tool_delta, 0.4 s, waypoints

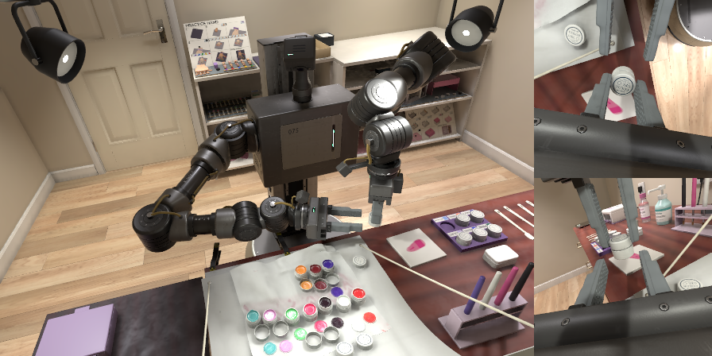R 178 557 599, 98 0 -19, -19 2 -98, 42. L 220 531 591, 0 100 0, 29 0 96, 30. Base. Camera 623, -5 57 82, 100 8 0

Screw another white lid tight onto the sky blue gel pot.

R496500543500500500500 L499500501500500397471 B500500500
